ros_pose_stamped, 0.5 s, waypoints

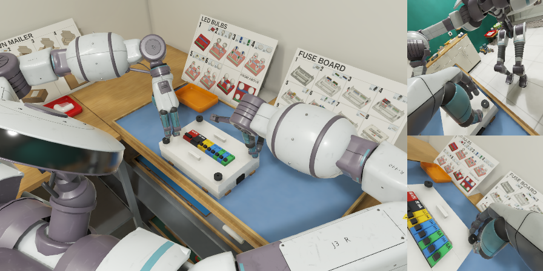R 702 -144 95, 0 0 -100, 100 5 0, 11, tips 11 41 152, 36 76 154, 8 69 152. L 649 135 132, 1 1 -100, 63 78 1, 37, tips 22 -29 153, 34 -87 154, 9 -87 154. Camera -44 -398 824, 66 38 -65, 46 -89 -6
right_pose: {position: {x: 0.7017, y: -0.1437, z: 0.0954}, orientation: {x: 0.691, y: 0.723, z: 0.003, w: 0.000}}
right_gripper: {position: 0.0114}
right_thumb: {thumb_x: 0.0109, thumb_y: 0.0408, thumb_z: 0.1515}
right_index: {index_x: 0.0359, index_y: 0.0760, index_z: 0.1542}
right_middle: {middle_x: 0.0078, middle_y: 0.0693, middle_z: 0.1519}
left_pose: {position: {x: 0.6488, y: 0.1345, z: 0.1320}, orientation: {x: 0.332, y: 0.943, z: 0.004, w: 0.001}}
left_gripper: {position: 0.0375}
left_thumb: {thumb_x: 0.0219, thumb_y: -0.0290, thumb_z: 0.1528}
left_index: {index_x: 0.0338, index_y: -0.0872, index_z: 0.1542}
left_middle: {middle_x: 0.0091, middle_y: -0.0866, middle_z: 0.1541}

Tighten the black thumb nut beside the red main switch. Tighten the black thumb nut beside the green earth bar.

right_pose: {position: {x: 0.6956, y: -0.1401, z: 0.1255}, orientation: {x: 0.645, y: 0.764, z: 0.002, w: 0.000}}
right_gripper: {position: 0.0397}
right_thumb: {thumb_x: 0.0210, thumb_y: 0.0271, thumb_z: 0.1527}
right_index: {index_x: 0.0347, index_y: 0.0878, index_z: 0.1541}
right_middle: {middle_x: 0.0088, middle_y: 0.0883, middle_z: 0.1539}
left_pose: {position: {x: 0.7079, y: 0.1151, z: 0.1342}, orientation: {x: -0.043, y: 0.999, z: 0.001, w: 0.005}}
left_gripper: {position: 0.0374}
left_thumb: {thumb_x: 0.0218, thumb_y: -0.0286, thumb_z: 0.1527}
left_index: {index_x: 0.0335, index_y: -0.0878, index_z: 0.1541}
left_middle: {middle_x: 0.0093, middle_y: -0.0862, middle_z: 0.1545}
